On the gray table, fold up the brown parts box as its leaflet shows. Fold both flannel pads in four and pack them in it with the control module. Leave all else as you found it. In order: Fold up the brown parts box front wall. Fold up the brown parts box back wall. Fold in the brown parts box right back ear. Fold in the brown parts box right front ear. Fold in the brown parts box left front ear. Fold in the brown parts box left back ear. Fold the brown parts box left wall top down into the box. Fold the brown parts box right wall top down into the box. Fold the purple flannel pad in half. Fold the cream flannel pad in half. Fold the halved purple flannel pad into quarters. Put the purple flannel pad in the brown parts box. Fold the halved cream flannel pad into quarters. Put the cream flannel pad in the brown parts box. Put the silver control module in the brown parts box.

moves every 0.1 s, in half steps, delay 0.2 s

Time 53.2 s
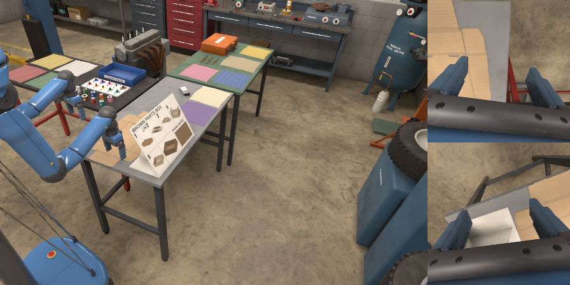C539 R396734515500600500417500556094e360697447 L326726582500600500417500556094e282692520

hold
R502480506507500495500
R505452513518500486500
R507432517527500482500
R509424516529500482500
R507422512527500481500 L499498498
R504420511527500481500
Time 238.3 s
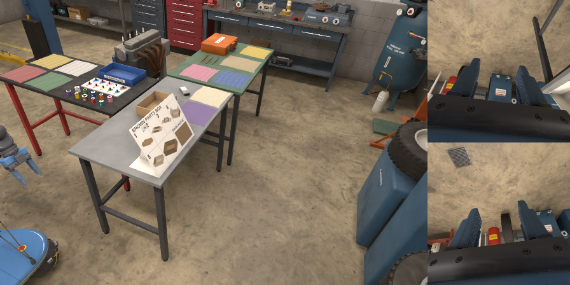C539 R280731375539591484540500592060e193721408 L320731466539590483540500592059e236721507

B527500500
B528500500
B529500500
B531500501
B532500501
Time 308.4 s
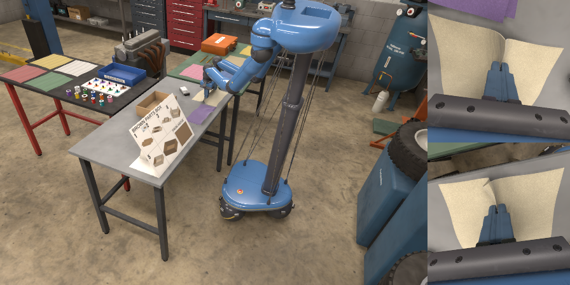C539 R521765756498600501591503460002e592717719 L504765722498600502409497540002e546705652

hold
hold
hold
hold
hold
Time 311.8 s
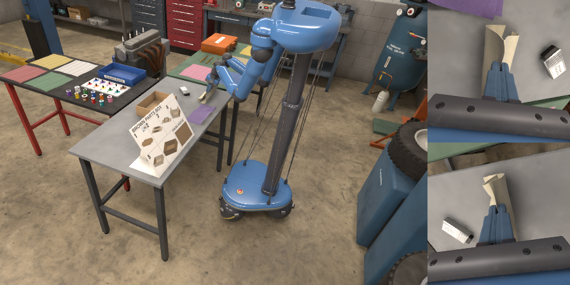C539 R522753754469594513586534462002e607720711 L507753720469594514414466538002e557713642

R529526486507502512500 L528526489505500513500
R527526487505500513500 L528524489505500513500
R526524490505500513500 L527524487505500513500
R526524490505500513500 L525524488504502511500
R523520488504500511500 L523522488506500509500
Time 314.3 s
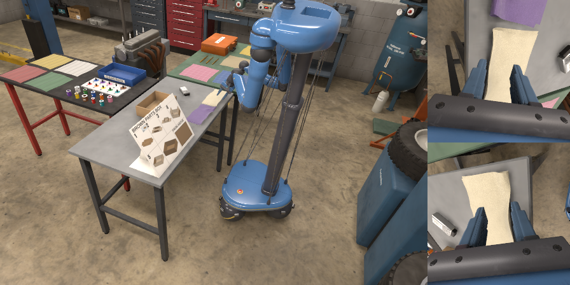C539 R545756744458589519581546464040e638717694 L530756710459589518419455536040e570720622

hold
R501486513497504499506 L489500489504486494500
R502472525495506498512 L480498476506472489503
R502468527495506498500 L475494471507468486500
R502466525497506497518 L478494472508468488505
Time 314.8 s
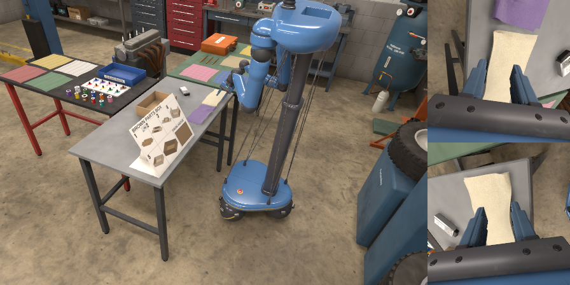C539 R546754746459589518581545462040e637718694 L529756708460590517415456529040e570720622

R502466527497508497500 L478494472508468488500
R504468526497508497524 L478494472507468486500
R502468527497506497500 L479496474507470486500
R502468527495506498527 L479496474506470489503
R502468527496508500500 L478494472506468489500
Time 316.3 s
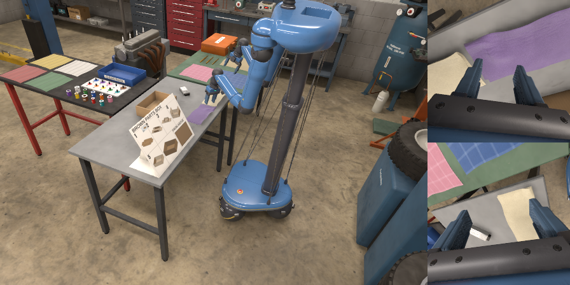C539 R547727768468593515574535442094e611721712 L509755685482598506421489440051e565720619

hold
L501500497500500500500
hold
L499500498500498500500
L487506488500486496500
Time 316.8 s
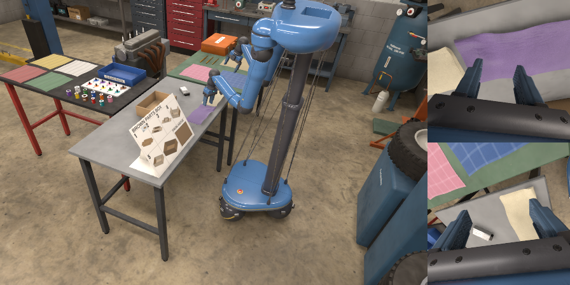C539 R548726769467593514573535441094e609720714 L507756682485599504428492431051e564720619

L476512477501474491500
L472514473502470488500
L471516471502470488500
L469514471500470489500
L472516474501472491500
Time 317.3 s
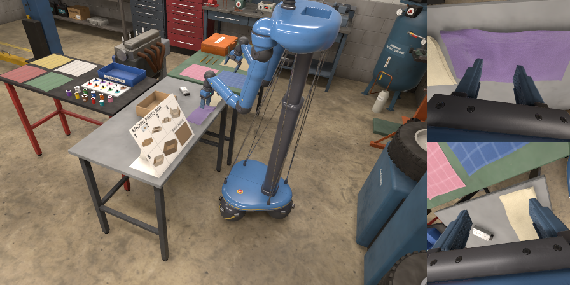C539 R548726769467593514573535441094e609720714 L502759677491600503442497418051e562720619

L481524486499482492500
L490532497497494493500
L496534501
L498532501499500496500
L502526499
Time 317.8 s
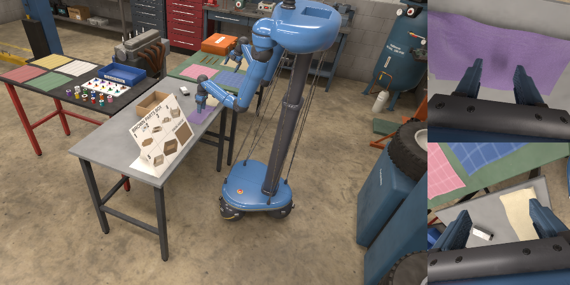C539 R548726769467593514573535441094e609720714 L496766673499600501457500410051e557719621

L500518500
L502512499
L500508500
L500506500
L500506500
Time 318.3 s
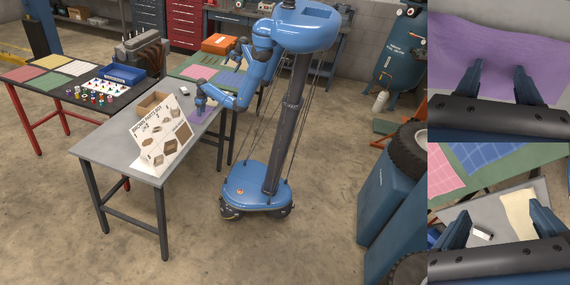C539 R548726769467593514573535441094e609720714 L496771673501600500457501410051e557719621

hold
L500506500500500500497
L500506500500500500497
L502506499500500500497
L502508499500500500497
L502508499500500500497
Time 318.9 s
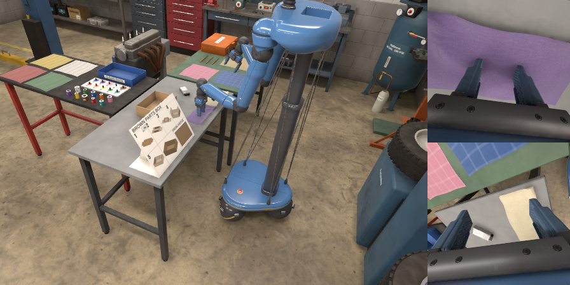C539 R548726769467593514573535441094e609720714 L496772673500600500457500410049e557719621

L502506499499500498490
L501506497499500498497
L499508498500500500505
hold
hold
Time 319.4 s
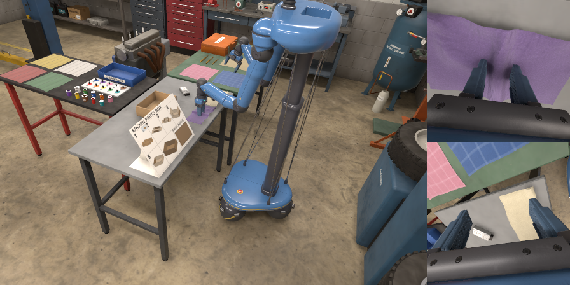C539 R548726769467593514573535441094e609720714 L496772673500600500457500410038e557719621

L502508499499500498496
hold
hold
hold
hold
hold
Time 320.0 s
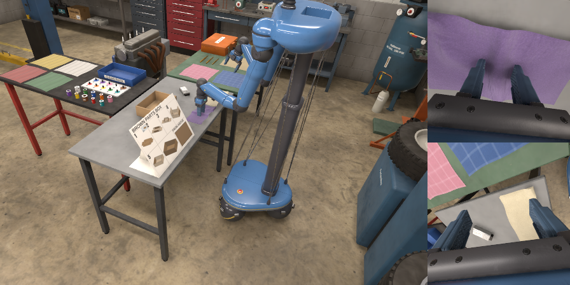C539 R548726769467593515573535441094e609720714 L496772673500600500457500410042e557718621

L501508497500500500495
hold
L501508497500500500496
hold
L501508497499500498495
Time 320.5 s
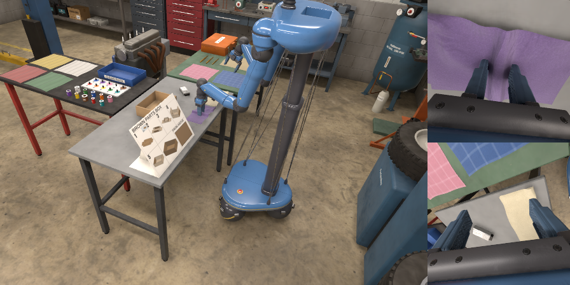C539 R548726769467593514573535441094e609720714 L496772673500600500457500410035e557719621

hold
L502508499500500500495
hold
L501508497499500498496
hold
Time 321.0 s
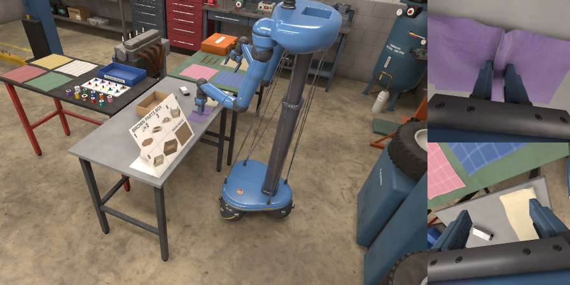C539 R548726769467593514573535441094e609720714 L496772673500600500457500410022e557719621

L502508499500500500495
hold
L501508497500502500493
L501508497499502498493
L502508499499500498494
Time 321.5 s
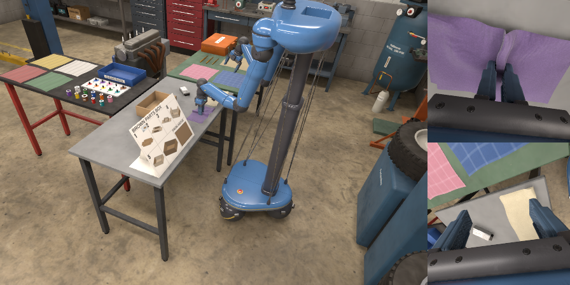C539 R548726769467593514573535441094e609720714 L496772673499600500457500410014e557719621

L502508499500500500494
L502508499500500500494
hold
hold
L501496497
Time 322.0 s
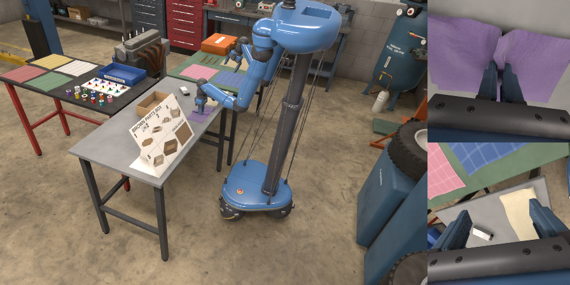C539 R548726769467593514573535441094e609720714 L496772673499600500457500410012e557719621

L501484497
L496468501501500502500
L494456502502500506500
L494452502502500506500
L494452500502500506500
L488450503503498507500
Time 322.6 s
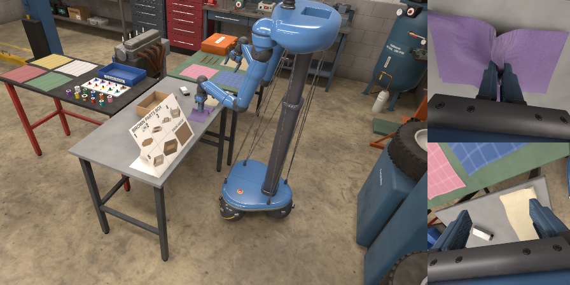C539 R547726769468593514573534441094e609720714 L495765673498600501457500410012e557719621

L483450505504496509500
L481450506506496510500
L480450504506496510500
L475452503506492510500
L470454506506490510500
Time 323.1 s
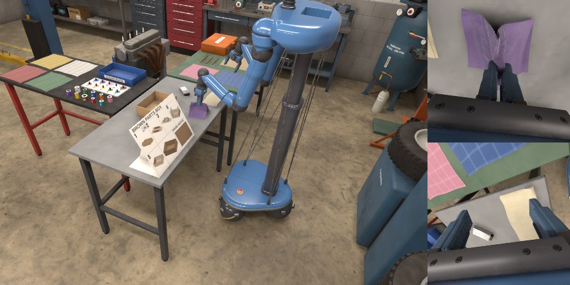C539 R548726769467593514573535441094e609720714 L492752674490599505459500409012e556718622

L468456506507488512500
L470458506507488512500
L482474503505492507500
hold
hold
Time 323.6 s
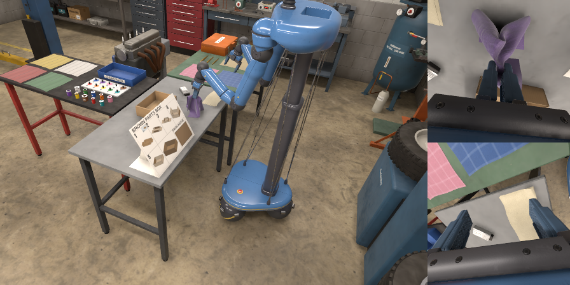C539 R548726769467593514573535441094e609720714 L484739675479597510467502405012e552717624

hold
hold
hold
hold
hold
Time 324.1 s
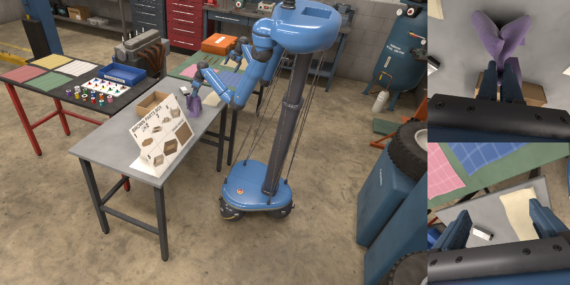C539 R548726769467593514573535441094e609720714 L484738675478597510469503405012e552717624

hold
hold
hold
hold
hold
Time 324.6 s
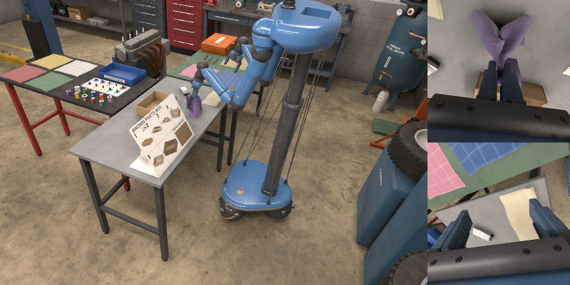C539 R548726769467593514573535441094e609720714 L484738675478597510469503405012e552717624

hold
hold
hold
hold
L511512496499502503500
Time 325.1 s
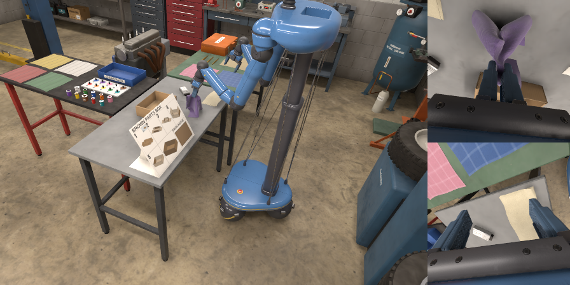C539 R548726769467593514573535441094e609720714 L484738675478597510469503405012e552717624

L522524491499504503500
L528530489499506503500
L529530491501506504500
L529530491501506504500
L528530489500506504500
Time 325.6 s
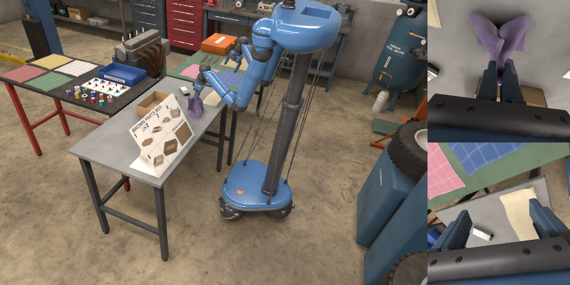C539 R548726769468593514573534441094e609720714 L487742674477597510467502406012e557719621

L528534489500506504500
L530538488501504504500
L532540489501504504500
L532540489500504504500
L524534490
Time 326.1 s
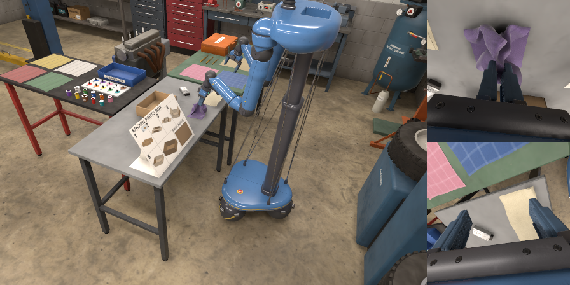C539 R548726769467593514573535441094e609720714 L495752671474596512461501408012e567721613

L519530493
L516528491
L514524492500500500518
L511514496
L504504499
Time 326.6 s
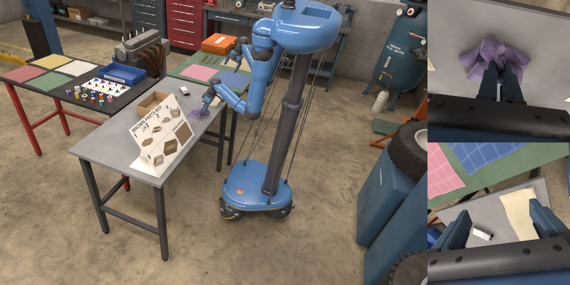C539 R548726769467593514573535441094e609720714 L502761668472595512459500409012e574721606

L500500500
hold
hold
L500498500500500500506
L502494499
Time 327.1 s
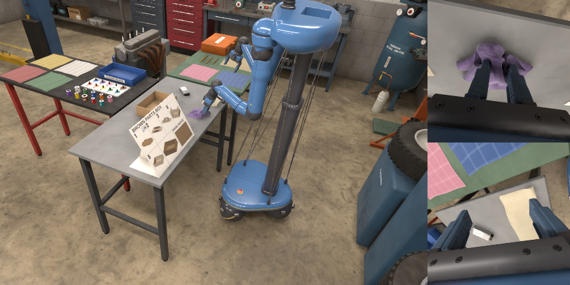C539 R548726769467593514573535441094e609720714 L503763668472595512459500409030e576721605

R497500497500500500496 L504486499500502500504
R482508477499498498500 L507470497498508501500
R465514456500496496491 L507456495496514501500
R459518445500496494500 L497448497494522500500
R459518445498496494487 L486448497491528499500
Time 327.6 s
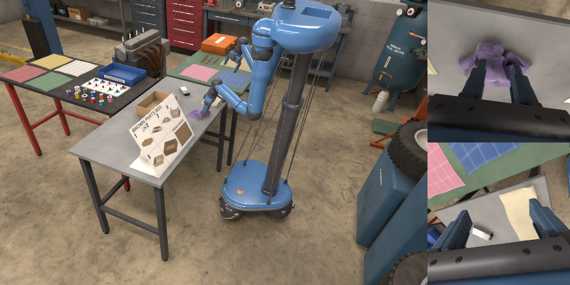C539 R546727767468594514573534441094e609720714 L504760667472595513457499410040e576721605

R457518446499494496500 L481466495489532500500
R458518448500494496496 L478490494490534502500
R459518447499494496500 L476500494492534501500
R459518447499494496495 L476500494491534499500
R457518446499494496500 L478500494491536499500
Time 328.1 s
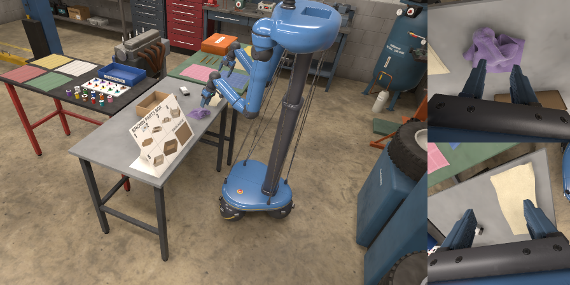C539 R534732752472595513578530445077e608720711 L501750666475596512434492425040e571721609

R457516446499496496495 L477502492491536499500
R459516447499496496500 L475500493492534501500
R458518448498494494496 L478500494492534501500
R458518448498494494500 L478500494492534501500
R459518447500494496495 L477500492491534499500
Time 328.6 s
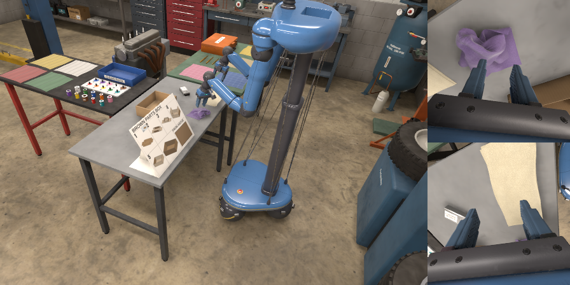C539 R523737739476596511581526448067e603720711 L495750665479597512415488449040e567721612

R459516447500494496500 L477500492491534499500
R459516445499496496496 L475500493492534501500
R457518446499496496500 L477500492492534501500
R458518448499494496495 L477498492491534499500
R459516447499494496500 L478500494491536499500
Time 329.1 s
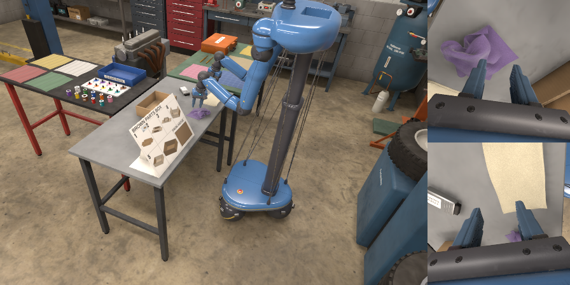C539 R511742723480598509585521452054e594718709 L488750662483598511402485484040e561720615

R459516447499494496496 L478500494492536501500
R459518447498494494500 L477500492492534501500
R459518447498496494495 L475500493492534501500
R458516448499496496500 L475500493491534499500
R461514451499494496500 L479500491491532499500
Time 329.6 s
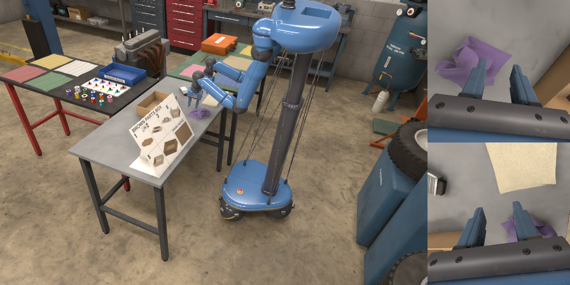C539 R499747708485599507589517457045e583715706 L481750660486599508403485519040e555719618

R477510470 L487500494496520500500
R494502490
hold
hold
hold
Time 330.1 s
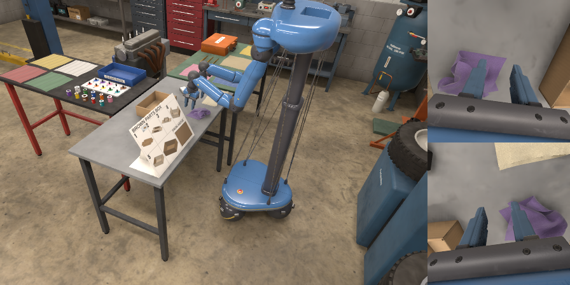C539 R491751698488599506591514460040e576711702 L476751659488599506410487541040e551717620

hold
L503518507499500496500
L506538515497500493500
L507544517496500489500
L507544517496500489500
